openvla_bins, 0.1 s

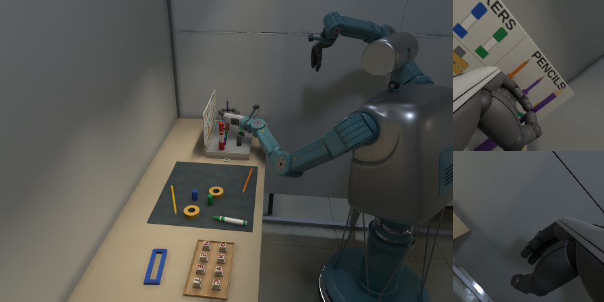R 393 -370 1461, 1 86 50, -4 -50 86, 29, tips 15 25 125, 21 69 125, 4 69 125. L 1 -205 1635, -22 -54 82, 98 -13 18, 0, tips 18 -37 106, 19 -54 108, 6 -44 65. Base. Camera 776, -1 -87 -50

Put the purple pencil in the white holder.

128 128 128 128 128 128 78 128 128 128 128 128 128 128 128 128 128 128 127 128 128 128 1 128 129 128 128 127 128 128 128 128 128 128 128
